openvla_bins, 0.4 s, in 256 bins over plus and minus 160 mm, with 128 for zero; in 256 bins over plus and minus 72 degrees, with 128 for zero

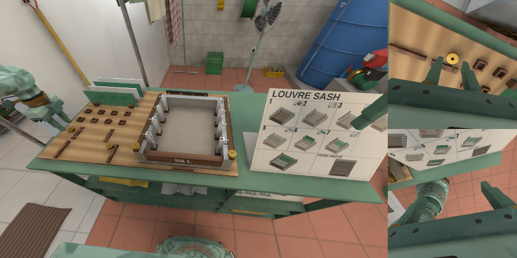R 388 -8 250, 1 65 76, 99 7 -7, 110. L -569 -20 570, 0 64 77, -8 -76 64, 37. Base. Head 5 50. Camera 1244, 0 -64 -77

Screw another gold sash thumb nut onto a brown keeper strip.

128 128 128 128 128 128 255 128 134 135 128 128 128 87 128 128 128 128 128
